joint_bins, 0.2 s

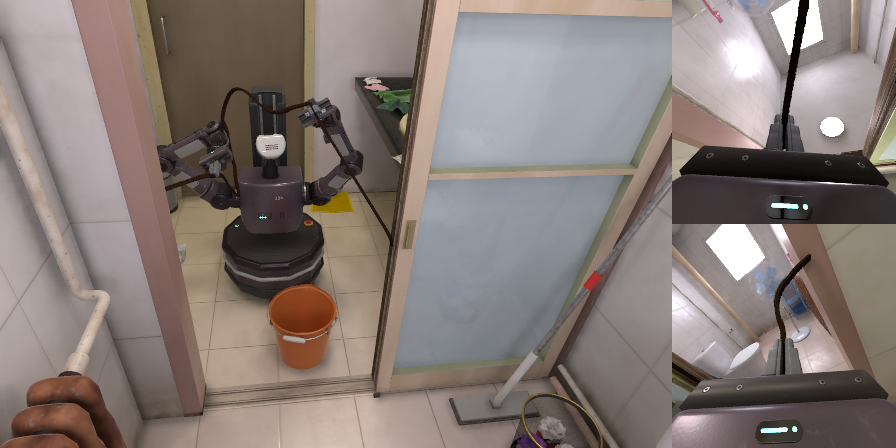R joints 170 48 -98 109 -79 -6 0, 461 -185 848, 99 2 -10, -3 -87 -48, 4. L joints 145 25 -76 55 -40 -20 71, 576 141 1113, 89 -18 42, -5 88 48, 4. Torso joints 32. Camera 1818 22 1556, -82 13 -56, 13 99 4

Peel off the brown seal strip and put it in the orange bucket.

118 136 150 114 130 122 118 1 128 127 128 127 128 128 128 0 127
